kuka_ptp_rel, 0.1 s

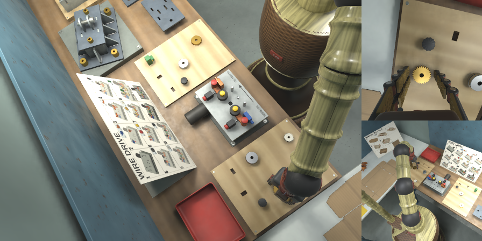R joints -32 37 25 76 0 41 27, 596 354 20, 0 0 -100, 8 -100 0, 59. Torso joints 268. Camera 776 287 1007, -11 -33 -94, -72 68 -15

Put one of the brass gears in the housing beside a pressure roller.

GRIP(30.6)
